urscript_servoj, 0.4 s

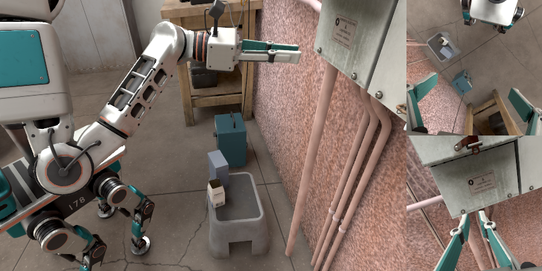R joints -13 22 25 137 129 77 33, 439 -661 938, 58 -80 -13, -81 -58 -8, 22. L joints 122 2 -91 82 -103 114 -137, 492 -56 1061, 0 0 -100, 0 100 0, 144. Torso joints 226. Camera -75 -892 1129, 56 58 -59, 67 -74 -9
servoj([-0.2288, 0.3800, 0.4368, 2.3934, 2.2446, 1.3385, 0.5673]) # right
rq_move(216) # right
servoj([2.1263, 0.0321, -1.5954, 1.4225, -1.7931, 1.9866, -2.3988]) # left
rq_move(0) # left
set_torso([0.226])

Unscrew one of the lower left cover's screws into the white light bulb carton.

servoj([-0.3550, 0.3354, 0.4574, 2.3430, 2.2753, 0.9218, 0.8719]) # right
